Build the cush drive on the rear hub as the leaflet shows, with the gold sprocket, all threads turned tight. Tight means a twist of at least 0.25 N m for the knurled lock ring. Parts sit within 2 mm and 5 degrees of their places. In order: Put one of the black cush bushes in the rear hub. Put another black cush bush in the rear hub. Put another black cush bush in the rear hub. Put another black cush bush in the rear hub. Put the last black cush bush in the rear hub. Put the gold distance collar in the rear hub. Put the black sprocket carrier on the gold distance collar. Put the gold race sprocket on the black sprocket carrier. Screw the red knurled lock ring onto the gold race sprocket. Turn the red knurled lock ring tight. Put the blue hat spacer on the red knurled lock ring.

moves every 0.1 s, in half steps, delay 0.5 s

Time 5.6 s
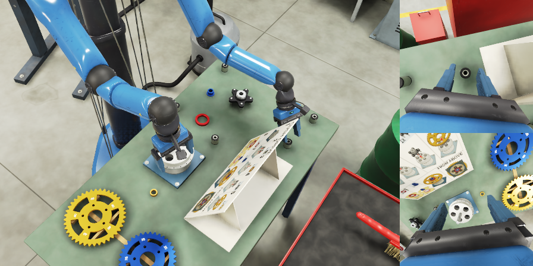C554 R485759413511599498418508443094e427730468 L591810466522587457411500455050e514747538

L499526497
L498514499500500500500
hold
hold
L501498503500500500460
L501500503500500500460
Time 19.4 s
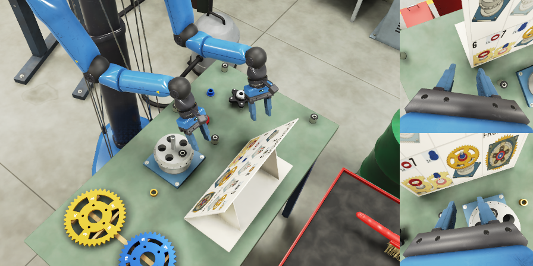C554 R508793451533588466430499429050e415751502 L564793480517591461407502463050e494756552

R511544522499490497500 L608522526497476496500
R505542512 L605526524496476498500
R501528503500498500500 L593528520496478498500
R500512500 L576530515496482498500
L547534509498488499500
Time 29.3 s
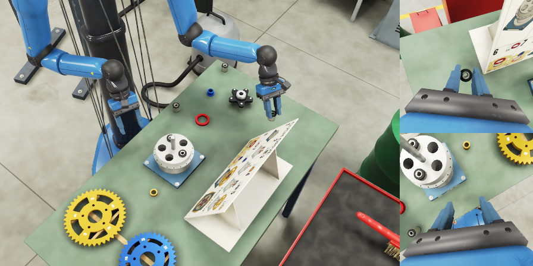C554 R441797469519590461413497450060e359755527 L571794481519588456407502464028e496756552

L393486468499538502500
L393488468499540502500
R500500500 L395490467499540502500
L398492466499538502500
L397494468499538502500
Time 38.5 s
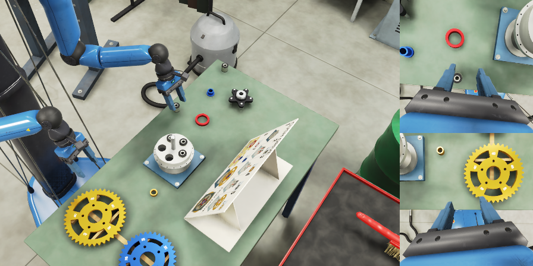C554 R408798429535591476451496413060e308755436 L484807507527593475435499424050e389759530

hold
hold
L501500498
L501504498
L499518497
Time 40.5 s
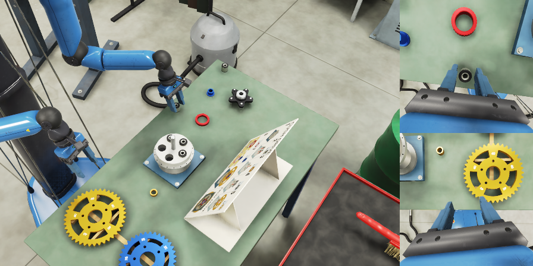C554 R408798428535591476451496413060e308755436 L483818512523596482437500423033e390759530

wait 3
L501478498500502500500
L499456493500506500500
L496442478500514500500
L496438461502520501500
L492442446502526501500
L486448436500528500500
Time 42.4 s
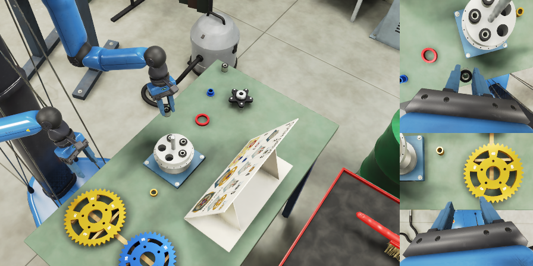C554 R408798428535591476451496413060e308755436 L473792484513596475409502460029e395759529

L477484445500524500500
L486488445498522499500
L501490446498518499500
L516492445500514500500
L530496448499508502500
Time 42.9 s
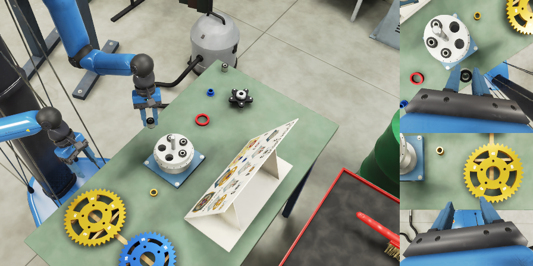C554 R408798428535591476451496413060e308755436 L460786466504596472400501491029e397759527

L542502450499506502500
L556508455
L561514458
L554522467498498499500
L544528478
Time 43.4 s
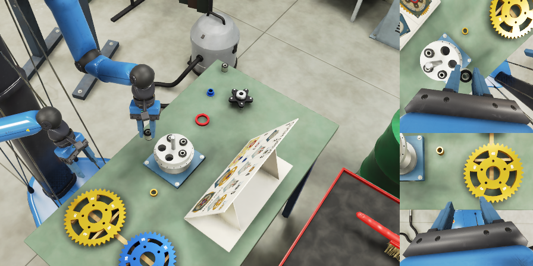C554 R408798428535590476451496413060e308755436 L460783451499596471400502508029e404757519

L526534489
L512534495500498500500
L503524499
L502512501
hold
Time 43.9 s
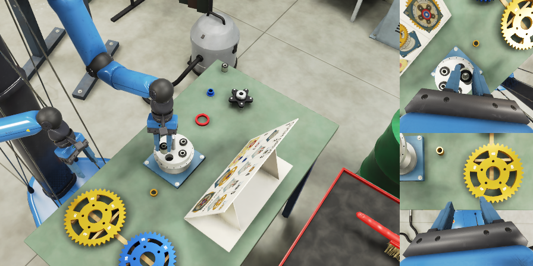C554 R408798428535591476451496413060e308755436 L474787440497596471401500510029e417753508

L499500502
hold
hold
L499502502
L498506504
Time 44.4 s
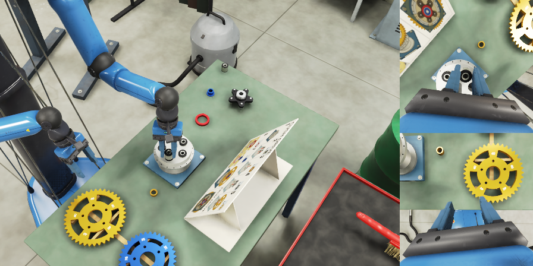C554 R408798428535591476451496413060e308755436 L477794438498596471400500509029e418752507

L498512504
L499514502
L500518500
L500522500
L500518500
L500514500
L500510500
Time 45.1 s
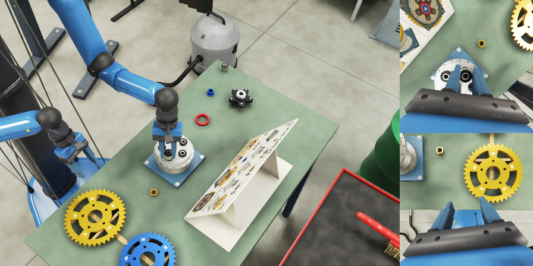C554 R408798428535591476451496413060e308755436 L476796439498596471400500509029e418752508

L500506500
hold
hold
L500502500500500500510
L500502500500500500507
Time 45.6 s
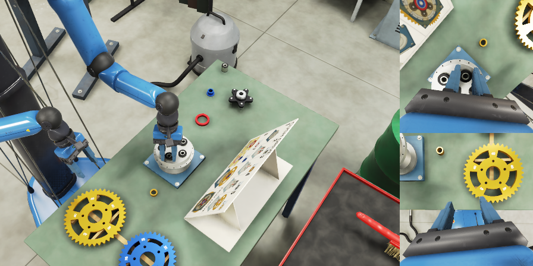C554 R408798428535591476451496413060e308755436 L476801439498596471400500509029e417752508

hold
hold
hold
hold
L500488500
L500464500
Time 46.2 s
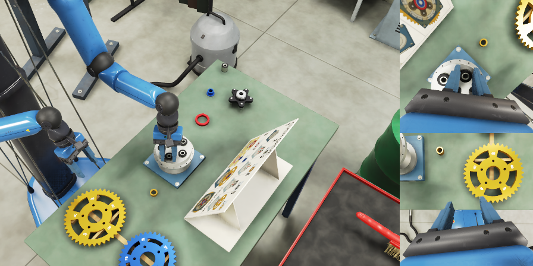C554 R408798428535591476451496413060e308755436 L476801439498596471400501509037e417752508

L501440503499500497514
L503426506497498496500
L505424512
L508428518498496499500
L512436524499494497500
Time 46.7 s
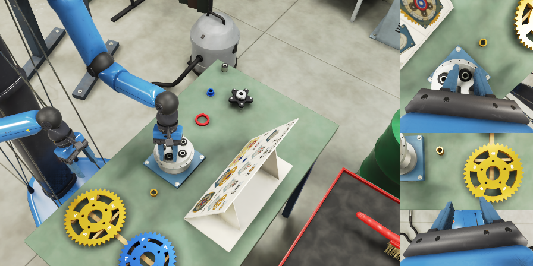C554 R408798428535591476451496413060e308755436 L476799439498596471400500509036e417752508

L515442531499494497500
L518450539498492499500
L519456544498488499500
L523464551498486499500
L526472557498484499500
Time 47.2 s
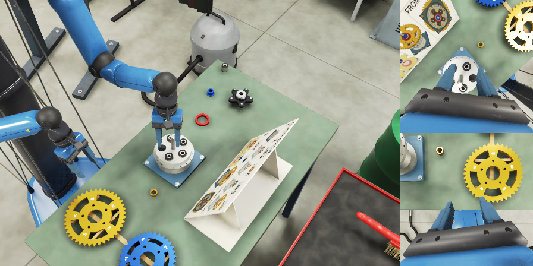C554 R408798428535591476451496413060e308755436 L478780442501595469400503506050e419752508

L530480563499480497500
L532486571499476497500
L537494579496474498500
L541502585496470498500
L542510591498468499500
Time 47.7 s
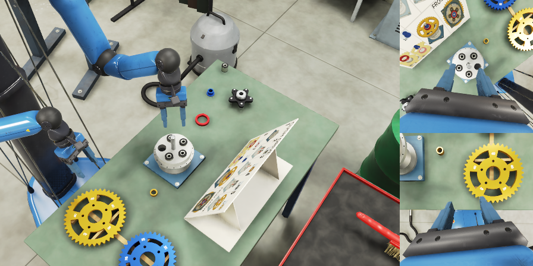C554 R408798428535591476451496413060e308755436 L483767454506594467400505496050e421752510

L544516596498466499500
L545522599498464499500
L545528599497462496500
L545532599497462496500
L547534600496462498500
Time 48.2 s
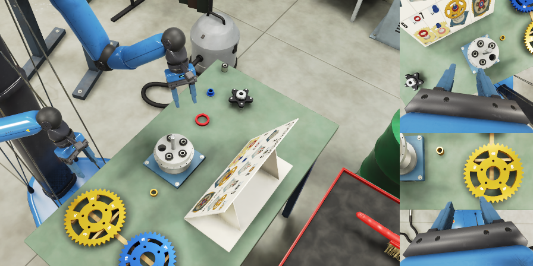C554 R408798428535591476451496413060e308755436 L493765475516593468404506471050e421753518

L547538600496462498500
L546540597497464496500
L546540597497466496500
L548540598497466496500
L546540597497466496500
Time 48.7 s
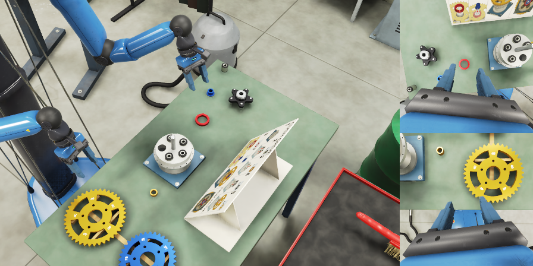C554 R408798428535591476451496413060e308755436 L506773503528592472420506440050e419755526

L546540597497466496500
L546542597497468496500
L546544597497470496500
L544548596497470496500
L545550594498470495500
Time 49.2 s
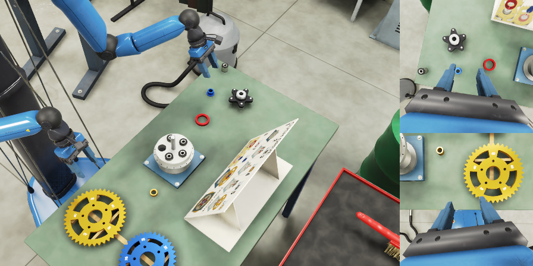C554 R408798428535591476451496413060e308755436 L519784530537590480444504417050e420754532

L541550585498472495500
L534548572497476496500
L524544549496482498500
L514540525499490497500
L506530510501494498500
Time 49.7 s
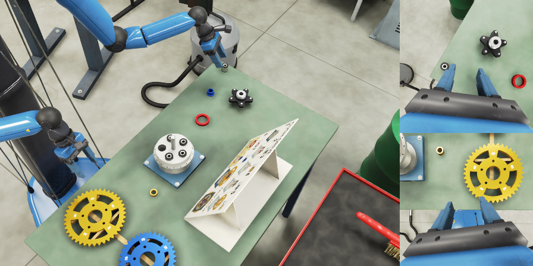C554 R408798428535591476451496413060e308755436 L531796556544589489471502404050e427751540

L502516501
L501506498
hold
hold
hold
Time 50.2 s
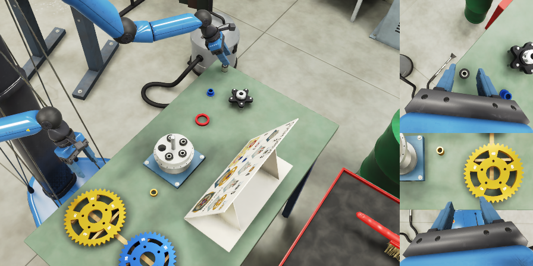C554 R408798429535591476451496413060e308755436 L537809571548588494488500401050e435746546

L501516498498502499500
L501532498
L500532500
L500524500
L500514500
hold
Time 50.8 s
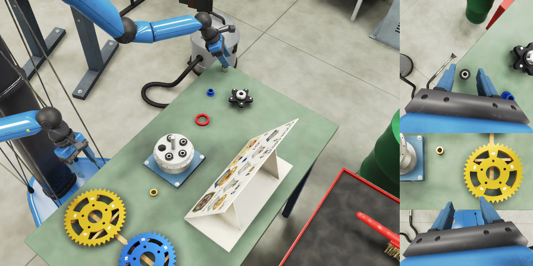C554 R408798428535591476451496413060e308755436 L537810571548587495488501401050e435746546

hold
L498498499500500500460
L498500499500500500460
L500500500500500500460
L500500500500500500460
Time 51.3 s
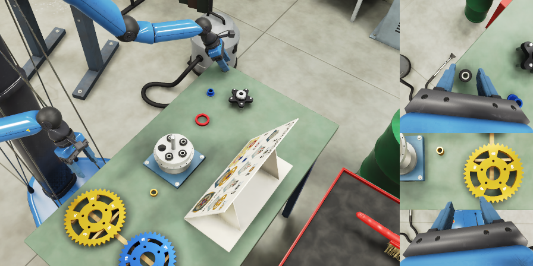C554 R408798428535591476451496413060e308755436 L538818571548587494488500401050e437745547

L500498500500500500471
hold
hold
hold
hold
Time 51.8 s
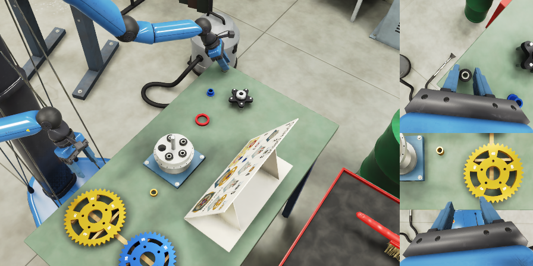C554 R408798428535591476451496413060e308755436 L537818571548587494488500401029e437745547

hold
L498482499500502500500
L497464494502504501500
L489458483502508501500
L481458467502512501500
L472458451503516499500
L463460437500518500500
L455462422500522500500
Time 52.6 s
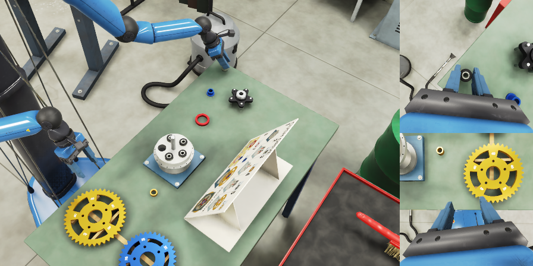C554 R408798428535591476451496413060e308755436 L537815570548587493487500401029e436745547

L448464414500524500500
L442470408500526500500
L440474409499526502500
L435476409499526502500
L434476411497528501500
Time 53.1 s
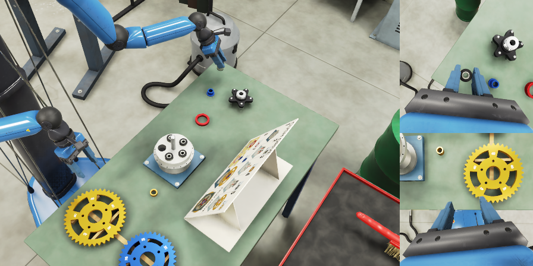C554 R408798428535591476451496413060e308755436 L530803558547587489473502404029e428751541

L432480411497528501500
L429482412497528501500
L426482413499530502500
L426484413499530502500
L427484411497532501500
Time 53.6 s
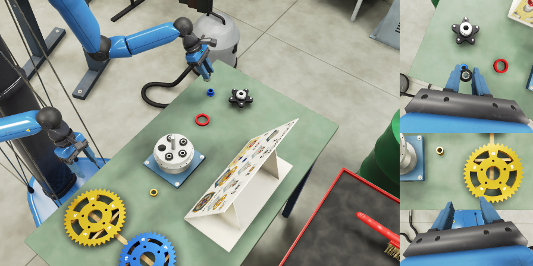C554 R408798428535591476451496413060e308755436 L514796533543588478451502413029e412756534

L427484411497534501500
L429486412496536503500
L435488413496536503500
L443490415499534502500
L451492417499534502500
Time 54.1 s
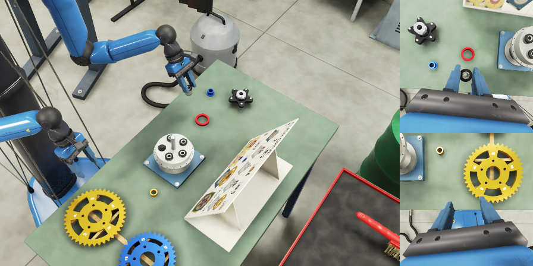C554 R408798428535591476451496413060e308755436 L494791510535588467430502429029e397759530

L460492422497532501500
L469494427497530501500
L476496426500528500500
L482496423500528500500
L489500419498526499500
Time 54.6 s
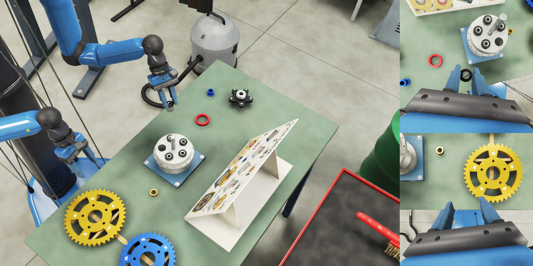C554 R408798428535591476451496413060e308755436 L476787487522588458411500455029e390759530

L496504418498524499500
L501508426497520501500
L504514437499514502500
L505524460500508500500
L503528481
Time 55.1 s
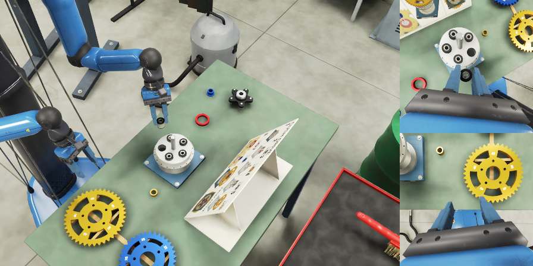C554 R408798428535591476451496413060e308755436 L469786466509588453402500481029e395759528

L501522494
L500510500
L499504502499500502500
hold
hold
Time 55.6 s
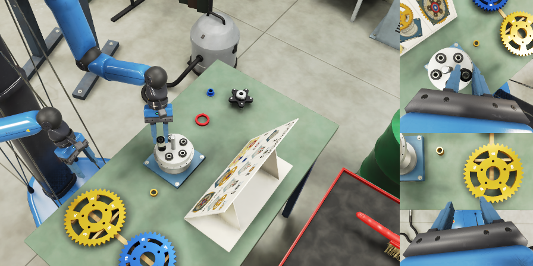C554 R408798428535591476451496413060e308755436 L470790450502588452400500495029e404758522

hold
L502502501501500498500
L503506504
L501510503
L499514502
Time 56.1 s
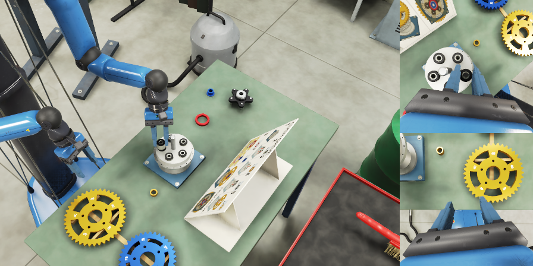C554 R408798428535591476451496413060e308755436 L470793449502587451400499495029e404758522

L500518500
L500520500
L500518500
L500516500
L500510500
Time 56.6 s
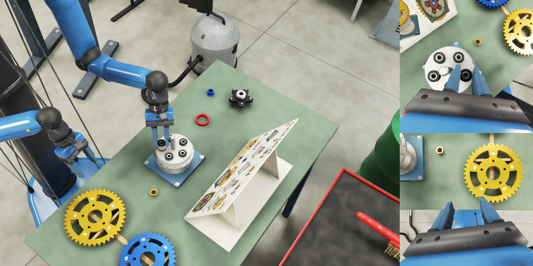C554 R408798428535591476451496413060e308755436 L470795450502587451400500495029e404758522

L500506500498500499500
hold
hold
L500500500500500500510
L500500500500500500507
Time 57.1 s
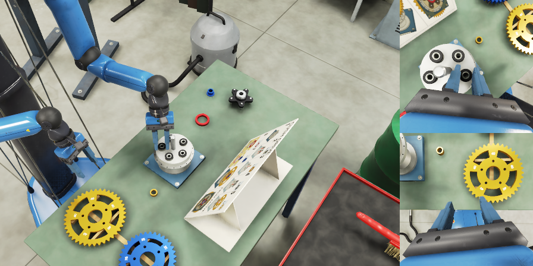C554 R408798428535591476451496413060e308755436 L470800449502587452400500495029e403758522

hold
hold
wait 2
R503500499500500500487 L500496500
R521502495501502498500 L499482502
R546504490503504499500 L500466504
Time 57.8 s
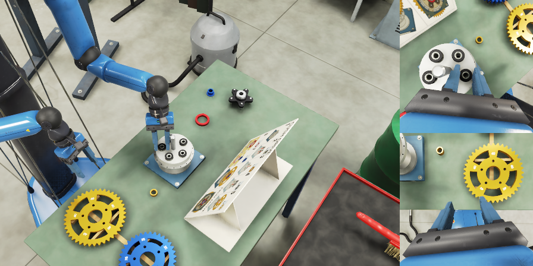C554 R408798428535591476451496413060e308755436 L470800450502587451400500495036e403758523

R573506487503506499500 L501462514501500498500
R594510482504506497500 L503466529501498498524
R602512479504506497500 L505470546501494498500
R602510479 L510474558501490498500
R601510481501502498500 L517480566501486498500
R599514480 L524486570500482500500
